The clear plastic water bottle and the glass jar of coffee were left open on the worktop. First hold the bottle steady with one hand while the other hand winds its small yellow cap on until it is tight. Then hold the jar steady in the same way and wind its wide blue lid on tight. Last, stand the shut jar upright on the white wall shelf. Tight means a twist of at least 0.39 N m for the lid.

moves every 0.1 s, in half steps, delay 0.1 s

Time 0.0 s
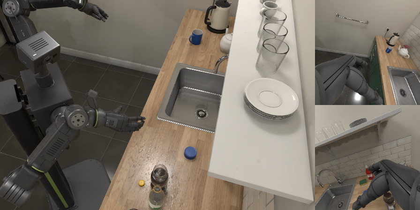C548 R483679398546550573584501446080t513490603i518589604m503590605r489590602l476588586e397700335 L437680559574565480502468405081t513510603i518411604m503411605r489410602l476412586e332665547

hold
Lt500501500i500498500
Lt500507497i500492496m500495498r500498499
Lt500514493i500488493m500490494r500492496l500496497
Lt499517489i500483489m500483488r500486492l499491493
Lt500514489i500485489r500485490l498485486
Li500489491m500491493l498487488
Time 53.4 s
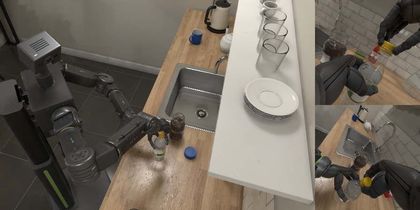C548 R512740420500600501573500568022t510525604i519557605m504562605r489555602l477574592e448683347 L513763419537534414408500460053t513490605i518423607m504424606r490424602l477426592e433751510

R498500501500538500500
R498500501
Rm499484495r501495499
Rt496518490i499489496m500490498r501497499
Rt495512493i500489496m500492498r501498500
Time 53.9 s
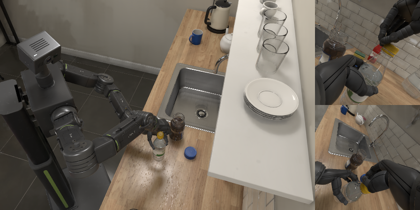C548 R512740420500600501583499555000t522545597i517549602m504555603r489552601l477574592e447677350 L512763418537534414408500461053t513490605i518424607m504425606r490424602l478426592e433752509

Ri500489496r500498500
Rt497511493
Rt495501499i500496499m500498499r500504501 Li500507500l499502501
Rt491479506i501511502m500510501r500512501l500501500
Rt491467508i501520503m500514502r500517501l501499500
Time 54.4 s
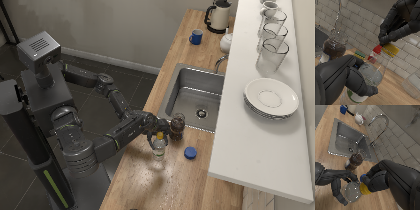C548 R512740420500600501584499555000t522545597i516549603m504554604r490551602l477574592e448677350 L512763418538534414408501460053t512491605i518425607m504425606r491425602l477426592e433752509

Rt490463507i501520502m500517501l500502499
Rt489461503i501513501m500510501r500511500l500502499
Rt494478499i500506500m500505500l500501500
Rt499495500l500499500
R497498500500496500500t502504501 Ll501500500
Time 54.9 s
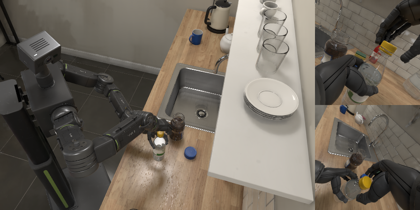C548 R512740420500600501584500555057t511502604i518571606m503571605r490571603l477575591e447677350 L512764419538534414409500460053t513490605i518425607m504425606r490425602l476427592e433752510

R499498498498470501500t502506501
R499498498498438501500t501504500
R499498498500412500500
R499498498502402499500
R497498500502398499500e556620491
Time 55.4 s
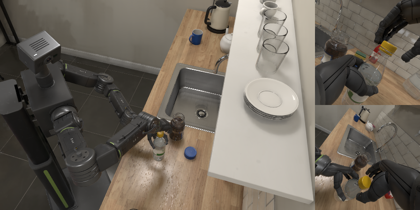C548 R512740420499600500566501575052t513507605i517572606m503572605r490572602l477574592e450687345 L512764419538534414409500460053t513490605i518425607m504425606r490425602l477427592e433752510

R497496500500404500500
R497498500500430500500
hold
hold
hold
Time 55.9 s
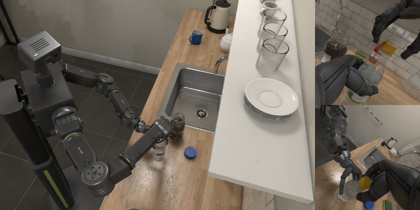C548 R512739420499600500514500599052t513507605i517572606m503572605r490572602l477574592e458702345 L512764419538534414409500460053t513490605i518425607m504425606r490425602l477427592e433752510

hold
hold
hold
Rt500502500i500499500m500497500r500498500l500496500
Rt500505500i500497500m500495500r500495500l500494500
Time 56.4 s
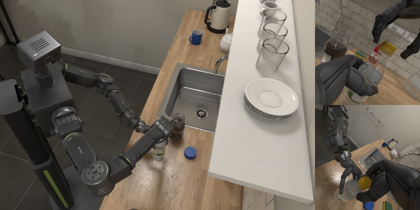C548 R512739420500600500513500599052t513507605i517572606m503572605r490572602l477574592e459702345 L512764419538534414409500460053t513490605i518425607m504425606r490425602l477427592e433752510

Ri500496500m500495500l500495500
Rt500505500m500495500r500495500l500495500
Rt500504500i500496500m500495500r500495500l500495500
Rt500504500i500495500m500495500r500495500l500495500
Rt500504500i500495500m500495500r500494500l500495500 Ll502501500
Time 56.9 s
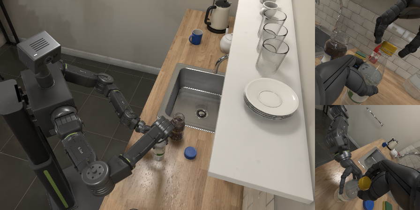C548 R512739420500600500513500599040t513513605i517567606m504565605r490566603l477565592e459702345 L512764419538534414409500460053t513490605i518425607m504425606r490425602l477427592e433752510

Rt500504500i500494500m500495500r500494500l500495500
Rt500504500i500494500m500495500r500494500l500495500
Rt500504500i500493500m500500499r500494500l500495500
Rt500505500i500498500m500501500r500494500l500495500 Ll500502501
Rt500502500r500494500l500495500
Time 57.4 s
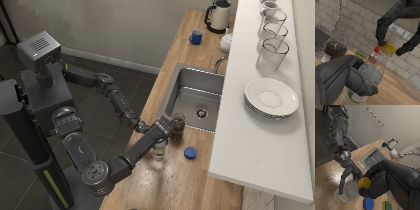C548 R512739420500600500513500599028t513519605i517560606m503560605r490556603l477557592e459702345 L512763419538534414408500460053t513490605i518425607m504425606r490425602l478427592e433752510

Rt501513497i500490497m500495499r500498500l500498500
Rt502525491i500482494m500491497
R497498500500502500500t504534485i499477492m500488496
R497498500500514500500
R497500500500526500500t503532485i499477492m501487496r500499500l500499500e490518490 Li499508501l499500500
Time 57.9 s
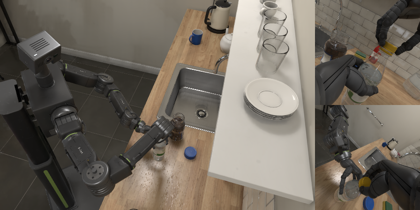C548 R512739420499600500513500599023t514523604i518558605m503560605r490552603l477554592e459702345 L512764419538534414409500460053t513490605i518425607m504425606r490425602l478427592e433752510

R497500500499536498500
R497500500499540498500
R499500498500542500500
R499500498500542500500
R499500498500542500500
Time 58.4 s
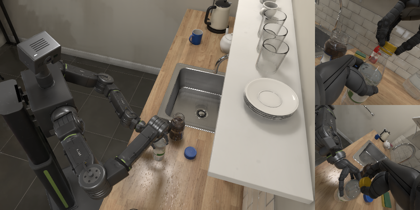C548 R512739420500600500535500594022t510523604i520556605m504560606r490551603l477553592e456704343 L513763419538534414408500460053t513490605i517424607m504424606r490425602l477427592e433752510

R499500498500540500500t509532485i497480493m500485495r500499499
R500500500500530500500t512533485r500495498
hold
Rt515533484i497482493r501494498
hold
